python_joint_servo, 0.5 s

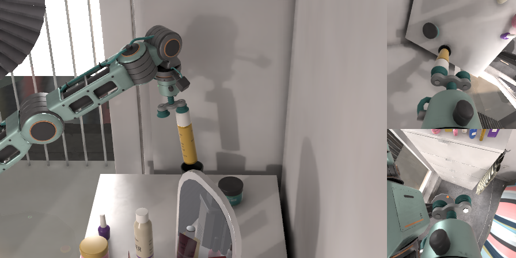R joints 144 40 93 110 63 -51 113, 376 -78 239, 9 56 -82, 99 -17 -1, 40. L joints 147 38 -52 21 25 -107 65, 376 762 251, 5 7 -100, -51 -86 -9, 0. Torso joints 827. Camera 1395 -118 1091, -61 57 -55, 69 73 -1
right.servo_j([2.515, 0.694, 1.631, 1.919, 1.092, -0.895, 1.970])
right.gripper.move(0.040)
left.servo_j([2.557, 0.657, -0.902, 0.369, 0.439, -1.869, 1.143])
left.gripper.move(0.000)
torso.move(0.827)

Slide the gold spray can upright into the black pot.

right.servo_j([2.515, 0.695, 1.631, 1.920, 1.092, -0.896, 1.970])
left.servo_j([2.551, 0.662, -0.907, 0.367, 0.423, -1.899, 1.153])
